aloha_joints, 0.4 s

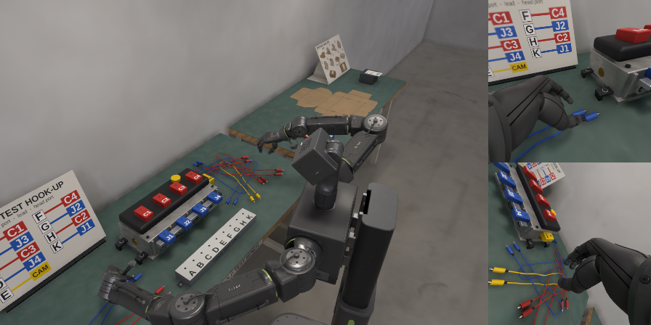R joints 55 125 -55 131 99 -29 -3, 382 -429 238, 30 -12 -95, 92 29 26, 25, tips 12 20 104, 18 58 106, 3 58 106, -10 59 102, -23 60 92. L joints 81 48 -96 60 134 -41 -10, 655 263 75, -10 -57 -82, -98 18 -1, 15, tips 13 -20 104, 13 -59 106, 5 -36 62, -8 -33 56, -18 -33 50. Torso joints 655. Base. Camera -24 873 1137, 30 -76 -58, -93 -37 1
[1.422, 0.846, -1.670, 1.051, 2.332, -0.717, -0.182, 0.18, 0.013, -0.020, 0.104, 0.013, -0.059, 0.106, 0.005, -0.036, 0.062, -0.008, -0.033, 0.056, -0.018, -0.033, 0.050, 0.968, 2.182, -0.966, 2.293, 1.725, -0.500, -0.058, 0.32, 0.012, 0.020, 0.104, 0.018, 0.058, 0.106, 0.003, 0.058, 0.106, -0.010, 0.059, 0.102, -0.023, 0.060, 0.092, 0.655, 0.000, 0.000, 0.000]

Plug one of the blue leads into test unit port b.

[1.339, 0.799, -1.608, 0.953, 2.395, -0.755, -0.272, 0.18, 0.012, -0.020, 0.105, 0.013, -0.059, 0.106, 0.005, -0.036, 0.062, -0.008, -0.033, 0.056, -0.018, -0.033, 0.050, 0.969, 2.183, -0.967, 2.293, 1.726, -0.499, -0.059, 0.32, 0.012, 0.020, 0.105, 0.018, 0.058, 0.106, 0.003, 0.058, 0.106, -0.010, 0.058, 0.102, -0.023, 0.060, 0.092, 0.655, 0.000, 0.000, 0.000]
